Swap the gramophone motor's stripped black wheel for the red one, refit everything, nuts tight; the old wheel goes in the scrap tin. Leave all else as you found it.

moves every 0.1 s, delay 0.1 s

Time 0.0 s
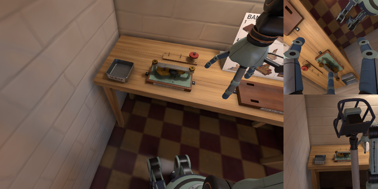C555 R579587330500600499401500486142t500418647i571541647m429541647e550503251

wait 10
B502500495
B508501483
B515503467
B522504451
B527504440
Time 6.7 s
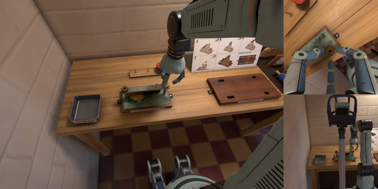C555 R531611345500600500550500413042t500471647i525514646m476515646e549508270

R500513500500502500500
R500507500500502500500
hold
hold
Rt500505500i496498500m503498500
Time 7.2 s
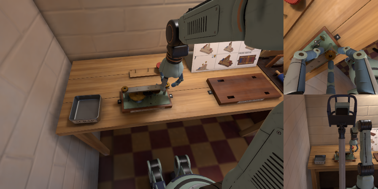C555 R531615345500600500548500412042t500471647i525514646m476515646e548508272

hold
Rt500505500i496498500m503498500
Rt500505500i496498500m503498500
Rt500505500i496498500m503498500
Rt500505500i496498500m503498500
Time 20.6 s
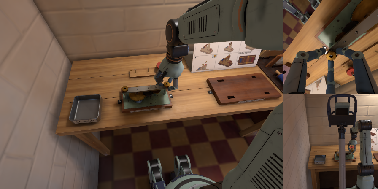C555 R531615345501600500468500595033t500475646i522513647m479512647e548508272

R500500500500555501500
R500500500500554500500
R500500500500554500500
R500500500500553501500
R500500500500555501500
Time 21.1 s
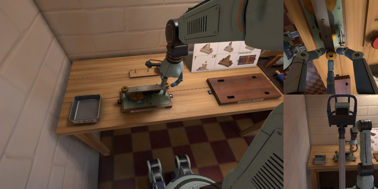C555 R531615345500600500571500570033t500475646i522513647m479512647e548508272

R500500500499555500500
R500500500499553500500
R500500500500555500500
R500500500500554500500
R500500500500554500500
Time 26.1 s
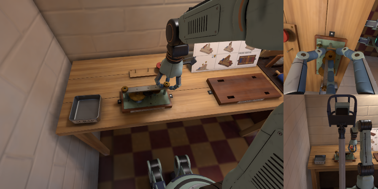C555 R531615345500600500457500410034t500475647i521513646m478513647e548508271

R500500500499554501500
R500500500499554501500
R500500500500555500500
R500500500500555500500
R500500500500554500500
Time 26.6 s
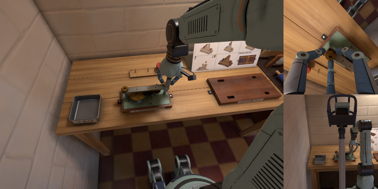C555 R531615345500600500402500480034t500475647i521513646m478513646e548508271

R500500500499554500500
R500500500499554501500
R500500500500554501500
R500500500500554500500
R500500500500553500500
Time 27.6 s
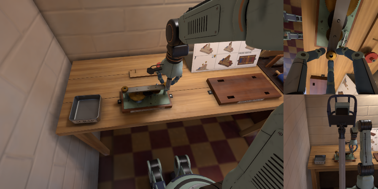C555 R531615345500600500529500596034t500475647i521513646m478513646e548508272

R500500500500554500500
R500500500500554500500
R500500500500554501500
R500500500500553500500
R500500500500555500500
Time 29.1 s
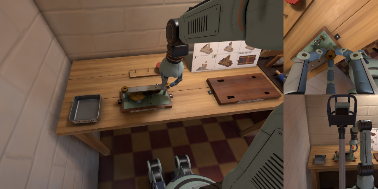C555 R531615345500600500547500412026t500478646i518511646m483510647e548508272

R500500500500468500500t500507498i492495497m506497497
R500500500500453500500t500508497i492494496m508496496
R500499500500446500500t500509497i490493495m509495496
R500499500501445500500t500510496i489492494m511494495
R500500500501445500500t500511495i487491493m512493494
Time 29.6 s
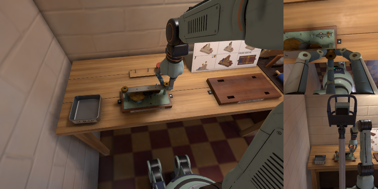C555 R531615345500600500597500475023t500480646i517510646m483510646e548508272

R500500499500445499500t500512495i485490492m514492493
R500499500500445499500t500512494i484490491m514491492
R500499500500447500500
R500499499500446500500
R500500499500446500500
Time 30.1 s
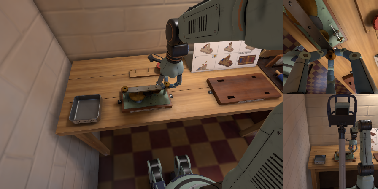C555 R531615345500600500578500563022t500481646i516510646m484509646e548508272

R500499499500446500500
R500499499500446500500
R500499499501445500500
R500499499501446500500
R500499499500445499500
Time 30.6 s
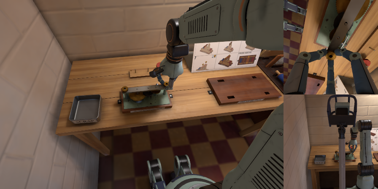C555 R531615345500600501476499597022t500481646i516511646m483510646e548508271

R500499499500446499500
R500499499500447500500t500511496i485488491
R500499499500446500500
R500499499500446499500
R501499499500445499500
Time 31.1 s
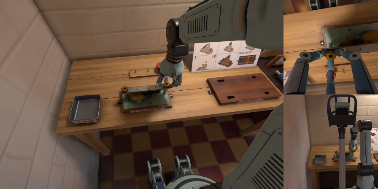C555 R531614345500600500404500529022t500481646i516510646m483509646e548508271

R501500499500446500500
R501500499500446500500
R501499499501446500500
R500499500501446500500
R500499500500446499500i487488492m516492492
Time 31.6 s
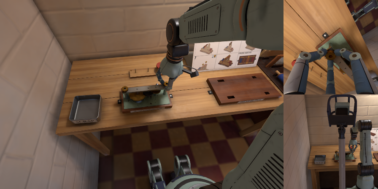C555 R531614345500600500419500442022t500480646i515510646m483509646e548508271

R501500500500445499500t500507497i492494496m509496496
R501500500500446500500t500501500i499500500m501500500
R500499499500457500500t500498500i501501500m498501500
R500500500500477500500t500496500i503502500m497502500
R500500500
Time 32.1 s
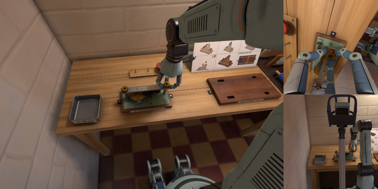C555 R531614345500600500495500400026t500478647i517511647m481510646e548508272

Rm498501500
Ri503501500
R500500500500510500500t500499500m499501500
R500500500500530500500i502500500
R500500500500546500500
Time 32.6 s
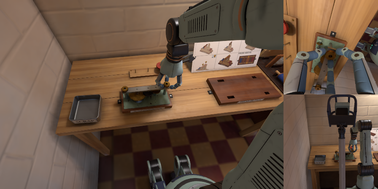C555 R531614345500600500476500403033t500475647i521513646m479512646e548508272

R500500500500551500500i501500500
R500500500500551500500
R500500500500551500500
R500500500500552501500
R500500500500552501500
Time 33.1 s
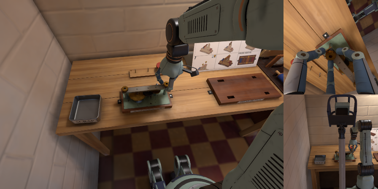C555 R531614345500600500407500464034t500475647i521513646m479512646e548508271

R500500500499552500500
R500500500499552500500
R500500500500552500500
R500500500500552500500
R500500500500551501500
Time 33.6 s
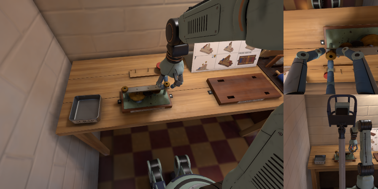C555 R531614345500600500413500550034t500475647i521513646m479512646e548508271

R500500500500552501500
R500500500500552500500
R500500500499551500500
R500500500499551501500
R500500500500551501500
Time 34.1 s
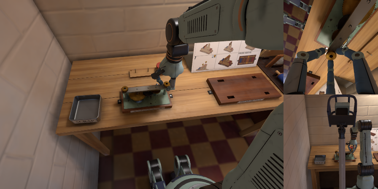C555 R531614345500600500493500600034t500475647i521513646m479512646e548508272

R500500500500552500500
R500500500500553500500
R500500500500552500500t500505500i496497500m504498500
R500500500500551500500
R500500500500541500500t500506500
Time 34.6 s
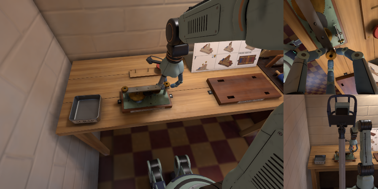C555 R531614345500600500585500553028t500478647i519511647m481511646e548508272

R500500500500522500500t500506500m504498500
Rt500501500i500501500
Rt500500499m501499500
Rt500507497i493496497m505497497
R500500500500490500500t500511495i489494495m509495495
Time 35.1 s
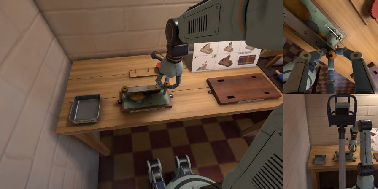C555 R531614345500600500593500536025t500479647i519511647m483510646e548508272

R500500500500470500500t500510496i491495496m507496496
R500500500500454500500t500510496i490493495m509495496
R500500500500448500500t500511496i489491495m510495495
R500500500500448500500t500512495i488490493m512494494
R500499500500448500500t500513495i486489493m514493493
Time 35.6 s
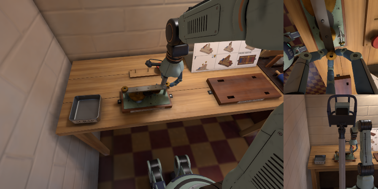C555 R531614345500600500540500592023t500482647i517512646m483509646e548508272

R500499500500448500500t500514494i485488492m516491492
R500500500501448500500
R500500500501448500500i485488491
R500500500500449499500
R499500500500448499500
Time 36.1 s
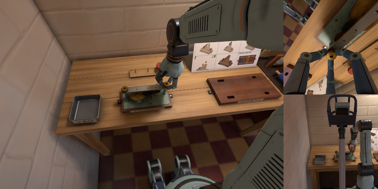C555 R531614345500600500446500584022t500482647i517511646m483509646e548508271

R499500500500448500500
R499500499500448500500
R500500499500448500500
R500500499501449500500
R499500499501448500500
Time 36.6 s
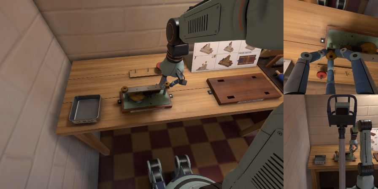C555 R531614345500600500401500512022t500482647i517511646m483509646e548508271

R499500499500448499500
R500500499500448499500i487488492
R500500499500449500500
R500500498500449500500
R500500498500448499500
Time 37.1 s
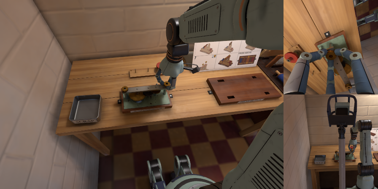C555 R531614345500600500442500418022t500481647i517510646m483509646e548508271

R500500499500448499500
R501499499500458500500
R501498499500478500500i485491492m515491491
R501497499500494500500
hold
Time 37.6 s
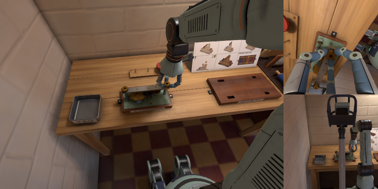C555 R531614345500600500497500400022t500481647i518509646m484509646e548508271

hold
hold
R501497499
R501495499
R503492501
R507490504500503500500t500514493m513490492
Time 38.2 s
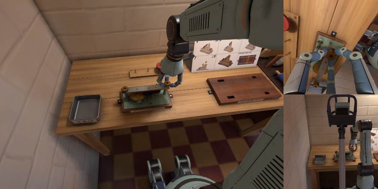C555 R532611345500600500497500400022t500481647i518509646m485510646e549508270

R513492508500513500500
R518496512500525500500
R521500513500537500500
R522501514500545500500
R522503514500548500500
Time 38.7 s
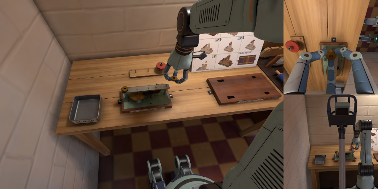C555 R541609351500600500447500415022t500481647i518509646m485509646e550509273

R522504514500548500500i484492492m513489492
R521503514500548500500
R522503514500549500500
R522504514500549500500
R521506513500549500500
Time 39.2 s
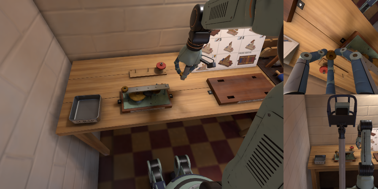C555 R553612359500600500400500492022t500481647i517510646m484509646e552512280

R520509512500549500500
R519512512500549500500
R517516511500549500500
R513520509500549500500
R509524505500549500500
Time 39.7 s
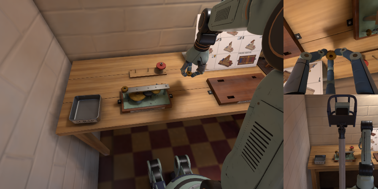C555 R562618365500600500427500568022t500481647i517510646m484509646e554515286

R505525503500546500500
R503525502500536500500
R501525501500525500500
R500523500501512500500
R500522500
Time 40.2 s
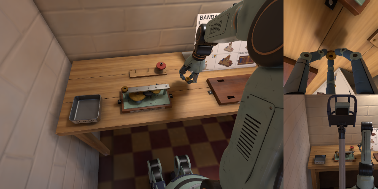C555 R564632366500600500485500599022t500481647i517510646m484509646e556520294

R500517500
R500512500
R500507500500500500500
R499503500t500511495i489492495m511492494
R499502500t500504498i496497498m504497498
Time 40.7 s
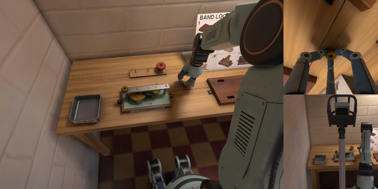C555 R564639366500600500486500599022t500481647i517510646m484509646e556523298

R500502500t500499500i501501500m499500500
Rt500497500i502502500m497501500
Rt500494501i504502500m496502500
Rt500488500i508504500m492504500
Rt500487500i509505500
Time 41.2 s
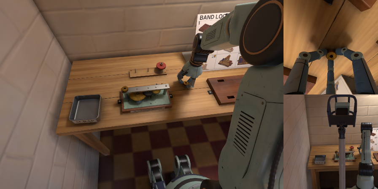C555 R564639366500600500486500599028t500479646i520512646m480511646e556523298

Rt500488500i509505500m496503500
R500499500t500492500i507504500
R500493500t500496500i502501500
R500485500500502500500t500507499i492495498m507496498
R500475499500508500500t500514497i484490495m513492495
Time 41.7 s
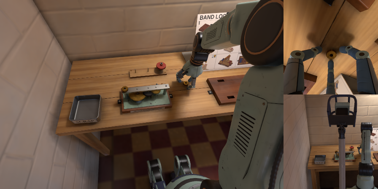C555 R564636366500600500487500599046t500467646i528516646m476514646e556522296

R500466500500514500500t500503501i497498501m499501501
R500457500500521501500t500500501i500500501m499501501
R498453498500525501500t500496502i506504503m492505503
R489453496499527500500
R478460492499527500500m496502501
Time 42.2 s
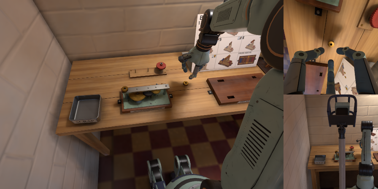C555 R563616365500600501522499598038t500472646i523514646m478513646e555516288

R465472488500528500500
R456485485500528500500
R453494484499527501500
R452497484499527501500
R451498483499528501500
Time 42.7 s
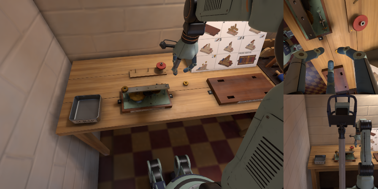C555 R540605357501600500571499570041t500472646i525515646m475514646e549510277

R451498483500528501500
R453499484500527501500
R452498484500527501500
R452498484499528501500
R451498483499528501500
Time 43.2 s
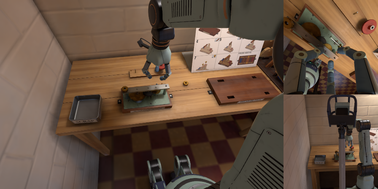C555 R516604349501600500595499531041t500472646i525515646m475514646e546509274

R451498483500528501500
R452499483500528501500
R457502485500528501500
R462505488499528501500
R472509491499527501500
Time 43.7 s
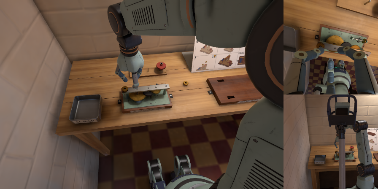C555 R488604340501600500596499473041t500472646i525515646m475514646e538511275

R482511494500526501500
R491509497500520501500
R498505499500513500500
R500502500500506500500
hold
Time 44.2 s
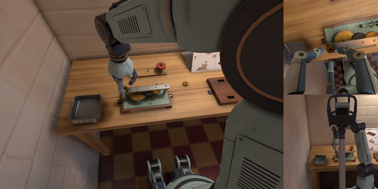C555 R483608338500600500583500445041t500472646i525515646m475514646e535512277

hold
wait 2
R501504502
R501508503
R500513503
R500516501
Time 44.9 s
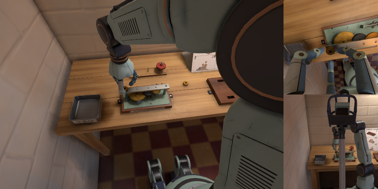C555 R484611339500600500583500445041t500472646i525515646m475514646e534513278

R500513500500501500500
R500507500
hold
hold
Rt500505500i496497500m504498500
hold
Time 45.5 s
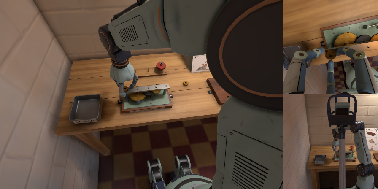C555 R484615339500600500583500444041t500472646i525515647m475514647e533514279

Ri496497500m504497500
Rt500505500i496498500m504497500
Ri496498500m504497500
Rt500505500i496498500m504498500
Rt500499500i496498500m504498500
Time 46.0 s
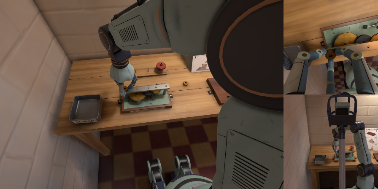C555 R484615339500600500583500444028t500479647i519511647m481511647e533514279

Rt500499500i496498500m501500500
Rt500505498i496498498m505497498
Rt500513495i487493493m513492493
Rt500519492i479488487m521488487
Rt500519491i478487486m523487486
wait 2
R501500500500491500500
R501500500500482500500
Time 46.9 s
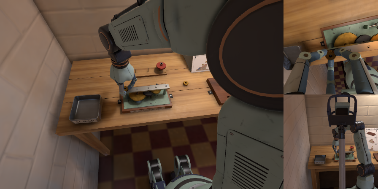C555 R484615339500600500583500444021t500481646i516509646m484509646e533514279

R500500500500476500500
R500500500500470500500
R500500500500459500500
R501500500501451500500m523489487
R501500500501448500500
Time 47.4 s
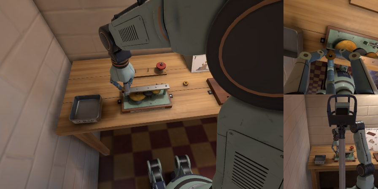C555 R484615339500600500600500504021t500481646i516509646m483509646e534514279

R501500500500446500500
R501500500500445499500
R500500500501446499500
R500500500501446500500
R501500500500445500500
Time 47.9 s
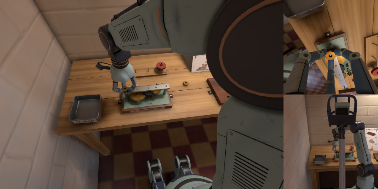C555 R484615339500600500558500581021t500481646i516509646m484510646e533514279

R501500500500445500500
R501500500500446500500i478489487m521488487
R501500500501446500500
R501500500501445499500
R501499500500446499500
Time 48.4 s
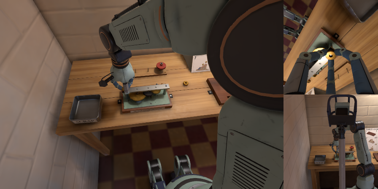C555 R484615339500600500451500587021t500481646i516510646m484510646e534514279

R500500500500445500500
R500500500501445500500
R501499500501446500500
R501500500500446500500
R500500500500445500500
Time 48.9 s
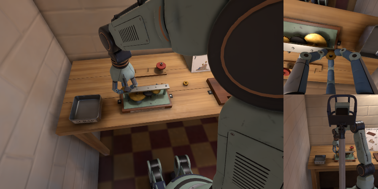C555 R484615339500600500400500502021t500482646i516511646m484510646e534514279

R500500500501445499500
R500500500501445500500
R500500500500446500500
R500500500500445500500
R500500500501445500500
